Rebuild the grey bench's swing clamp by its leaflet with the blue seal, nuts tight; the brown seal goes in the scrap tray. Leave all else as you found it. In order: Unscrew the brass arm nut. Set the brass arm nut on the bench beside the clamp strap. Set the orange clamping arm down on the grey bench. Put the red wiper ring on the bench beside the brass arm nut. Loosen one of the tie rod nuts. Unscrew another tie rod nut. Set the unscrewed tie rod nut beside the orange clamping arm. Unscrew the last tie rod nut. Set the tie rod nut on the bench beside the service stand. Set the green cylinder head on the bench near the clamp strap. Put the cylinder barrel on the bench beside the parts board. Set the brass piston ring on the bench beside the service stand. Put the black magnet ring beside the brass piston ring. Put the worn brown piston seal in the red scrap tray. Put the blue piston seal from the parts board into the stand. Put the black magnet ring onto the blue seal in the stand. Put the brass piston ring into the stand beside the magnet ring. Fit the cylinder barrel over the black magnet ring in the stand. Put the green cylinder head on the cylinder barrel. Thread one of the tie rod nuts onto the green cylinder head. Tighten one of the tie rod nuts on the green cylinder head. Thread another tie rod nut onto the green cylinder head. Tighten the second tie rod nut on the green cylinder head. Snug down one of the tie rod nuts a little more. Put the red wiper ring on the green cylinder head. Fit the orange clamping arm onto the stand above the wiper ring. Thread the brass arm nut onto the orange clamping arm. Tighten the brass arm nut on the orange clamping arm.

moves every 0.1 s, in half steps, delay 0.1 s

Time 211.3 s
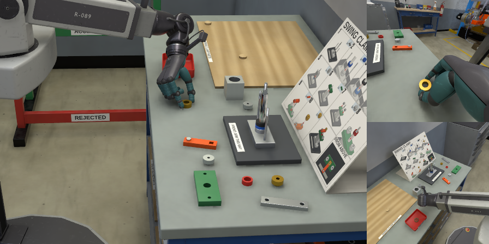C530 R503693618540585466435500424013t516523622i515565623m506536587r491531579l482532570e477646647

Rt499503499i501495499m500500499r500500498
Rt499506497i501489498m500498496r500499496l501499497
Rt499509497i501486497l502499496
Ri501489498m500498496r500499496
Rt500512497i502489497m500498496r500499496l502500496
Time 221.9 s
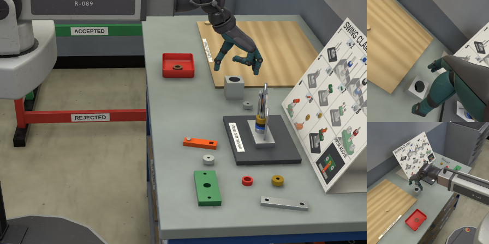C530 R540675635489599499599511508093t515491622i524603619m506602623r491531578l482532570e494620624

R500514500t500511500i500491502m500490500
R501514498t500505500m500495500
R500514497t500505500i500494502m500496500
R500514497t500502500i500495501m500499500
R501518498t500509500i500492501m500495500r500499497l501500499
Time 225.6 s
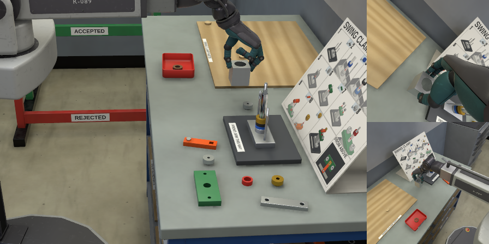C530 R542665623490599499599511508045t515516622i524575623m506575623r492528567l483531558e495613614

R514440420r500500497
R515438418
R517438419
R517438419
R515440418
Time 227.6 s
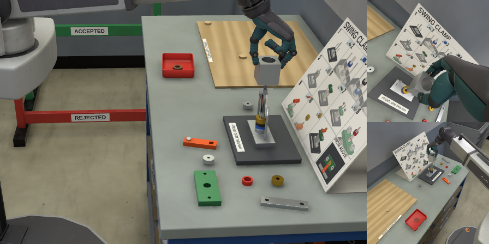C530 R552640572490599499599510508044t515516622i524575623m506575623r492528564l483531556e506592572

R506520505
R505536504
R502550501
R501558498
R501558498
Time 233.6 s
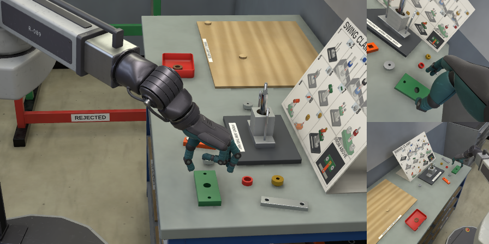C530 R516683519500600500600500505070t515505622i524590623m506590623r492531578l482532570e469629530

R501518498
hold
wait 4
R502500501
hold
hold
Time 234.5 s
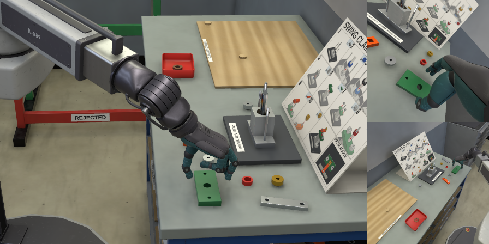C530 R515685519500600500600500505070t515505622i524590623m506590623r492531578l482532570e469631530

hold
R502510501
R502520501500498500500
R500528500
R500532500
R503526500
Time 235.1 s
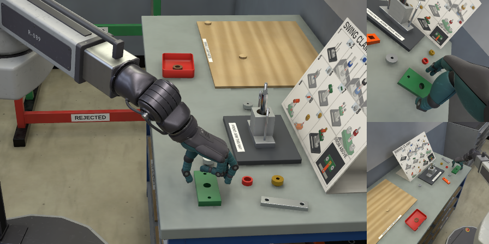C530 R515689519500600500600500506070t515505622i524590623m506590623r492531578l482532570e469634530

R503518500
hold
R500504500
hold
hold
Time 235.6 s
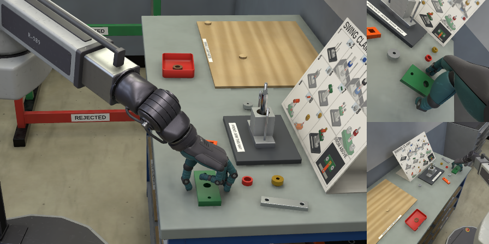C530 R515693519500600500600500506070t515505622i524590623m506590623r492531578l482532570e470638530

Rt500502500m500499500
Rt500505500i500496500m500495500
hold
Rt500504500i500496500m500495500
Ri500495500m500495500
Rt500502500i500494500m500495500
Rt500502500i500494500m500495500
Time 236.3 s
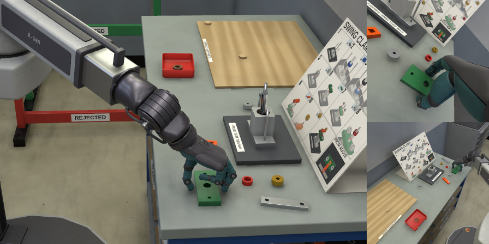C530 R515693519500600500600500506058t515511622i524583623m506583623r492531578l482532570e470638530

Rt500503500i500495500m500495500
Rt500503500i500495500m500494500
Rt500503500i500495500m500494500
Rt500504500i500495500m500499500
Rt500504499i500498500m500497499
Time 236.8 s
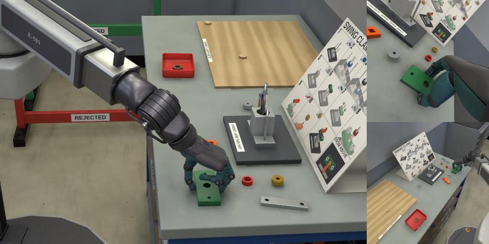C530 R515693519500600500600500506048t515513622i524576623m506576623r492531578l482532570e470638530

Rt501513498i499495500m500493498r500499497l501499498
Rt502521495i499491499m500489497r500499496l501499496
Rt502523495i499489499m500488497l502499496
Rt502525494i499487498m500486496r500499496l502499496
Rr500499496l501499496
Rr500499496l501499496
Rr500499496l501499496
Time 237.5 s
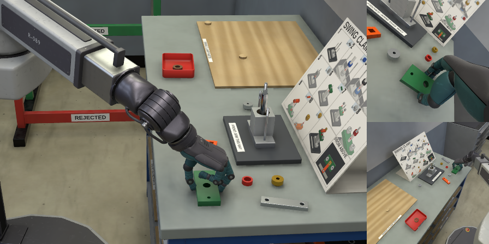C530 R515693519500600500600500506045t515515622i524575623m506575623r492530573l483530564e470638530

Rr500499496l501500497
R502498501
R502488501r500499496l500500498
R503476500
R503460500r500500496l500501498
R505442504
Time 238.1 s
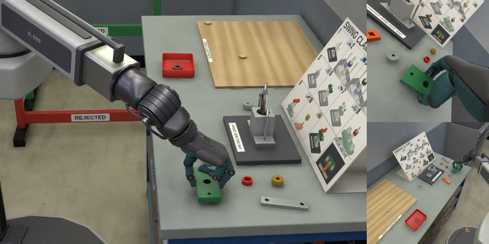C530 R515689519500600500600500506045t515515622i524575623m506575623r492528567l484530558e470636530

R510422513
R516408521r500500497
R527410536
R536418550
R546430560
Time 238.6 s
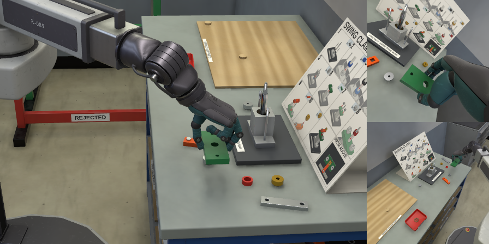C530 R521665528500600500600500506045t515515622i524575623m506575623r492528565l483531557e474615537

R549442569
R552450574501498498500
R554452575
R555452577
R554454575
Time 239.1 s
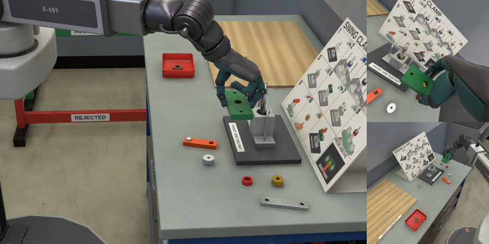C530 R535650548500600500600500507045t515515622i524575623m506575623r492528565l483531557e485603554

R554454575
R554456575500498500500
R552464571
R546480563
R535510546
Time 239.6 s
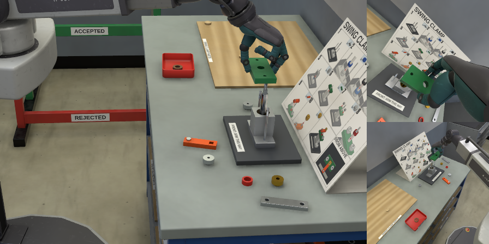C530 R548640567500600499600501508045t515515622i524575623m506575623r492528565l483531557e496595567

R521538528
R511542512
R503532503
R500516500
hold
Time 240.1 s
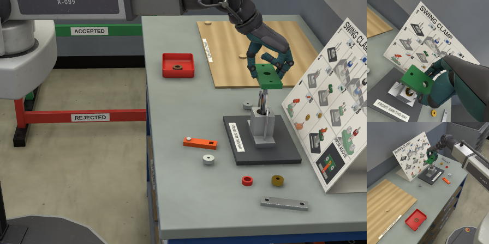C530 R552649573500600499600500508045t515515622i524575623m506575623r492528565l483531557e501601573

hold
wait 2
R501508498503498500500
R501520498
R501530498500498500500
R500536500
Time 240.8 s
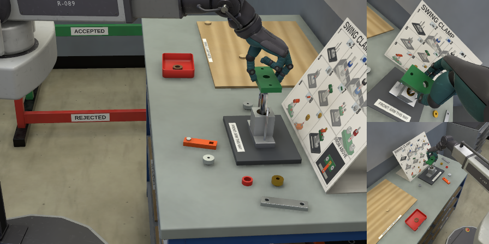C530 R552651573500600501600500509045t515515622i524575623m506575623r492528565l483531557e500603572

R500532500
R501520498
R501514498
R500510500
hold
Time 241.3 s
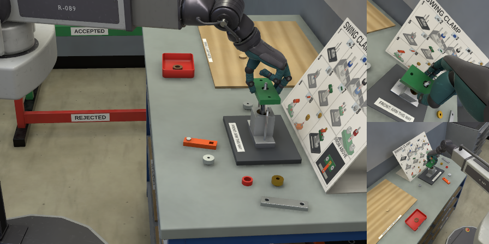C530 R552659573500600500600500509045t515515622i524575623m506575623r492528565l483531557e500610572

hold
hold
hold
R501506498
R501512498502502501500
R501514498
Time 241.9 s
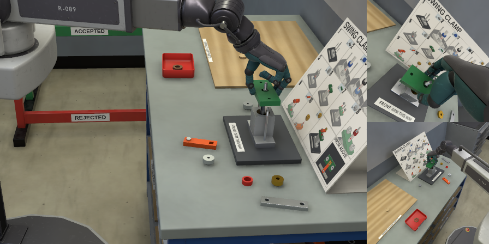C530 R552660573500600500600500509045t515515622i524575623m506575623r492528565l483531557e500611572

R500512500
R500510500
R500508500
R500504500
hold
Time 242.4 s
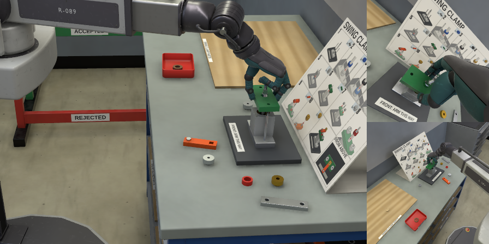C530 R552663573500600501600500508045t515515622i524575623m506575623r492528565l483531557e500614572

hold
R501510498
R501522498502500501500
R501526498
R501526498502498501500
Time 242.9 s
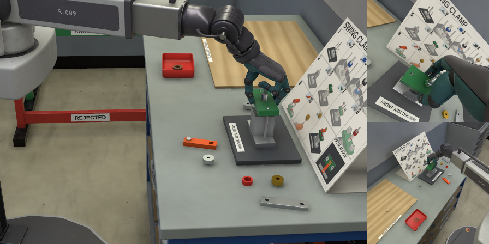C530 R552667573499600502600501508045t515515622i524575623m506575623r492528565l483531557e501617572

R500522500
R500514500
R500508500
hold
hold
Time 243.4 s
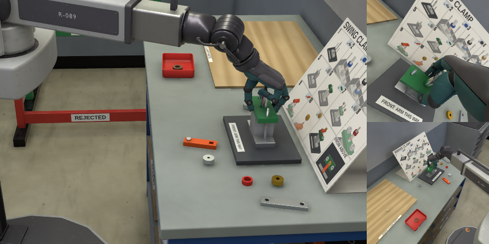C530 R552671573499600502600501509046t515515622i524576623m506576623r493528565l483531557e501620572

Rt502519496i499491499m499490498
Rt501507499i500497499m500497499r500500499
Rt500499500i500501500m500501500r500500499
Rr499500500
R501490498t500499500r499500500
R501478498t500499500i500501500m500501500r500500499
R500470500t500497500i500503500m500503500r500500499
R501462498t500494500i500508500m500508500r500500503l500500503
R501450498t500492500i500510500m500510500r499501506l499500505
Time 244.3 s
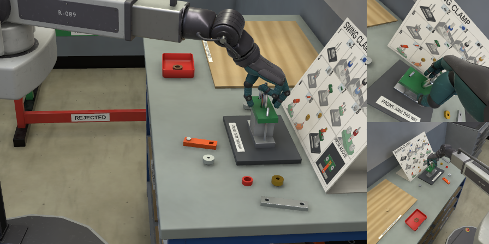C530 R552667573499600502600501509050t515513622i524578623m506578623r492528565l483531557e501616572

R501438498t500493500i500510500m500510500l499501510
R501428498t500496500r499503506l499501506
R502428501t500499500r500502505
R501448511497496500500r500501503l500501502
R499476526494490498500r500501503l500501502
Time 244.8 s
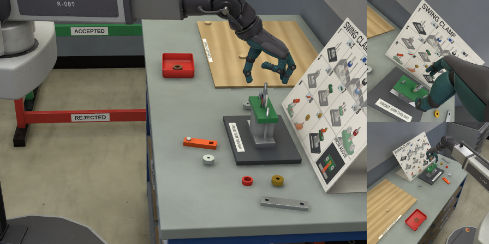C530 R552650573499600502600501509070t515504622i524590623m506589623r491531574l482532565e501602572

R498512546490480497500r500500503l500501505
R498538561485474495500
R496554575481468494500
R492562583479466490500
R491566584481464489500
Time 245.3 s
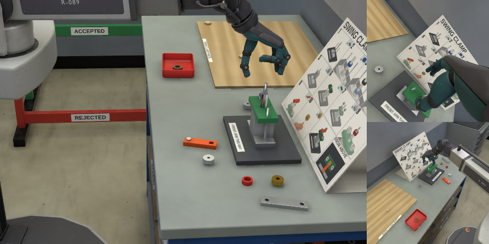C530 R550656589505599488595499533070t515504622i524590623m506590623r491531578l482533570e498609588

R492566583482464490500
R494566584482464487500
R493566581483464486500
R492568567488470487500
R495568549492478491500
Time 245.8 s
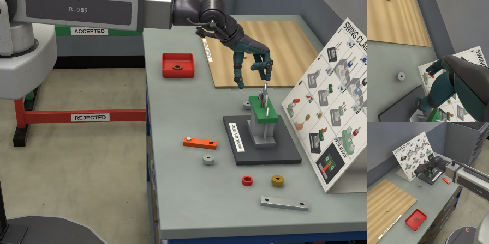C530 R548674612523594475578498563070t515505622i524590623m506590623r491531578l482533570e492626605

R498554524497488495500
R501538508
R500518500
hold
hold
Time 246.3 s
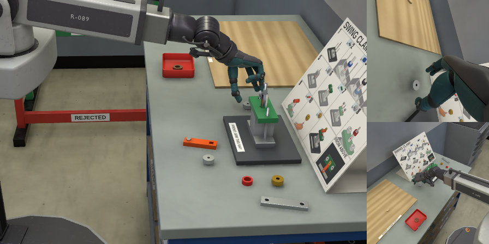C530 R548685617529592474573496568070t515505622i524590623m506590623r491531578l482533570e491633607

hold
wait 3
R501500496
hold
hold
hold
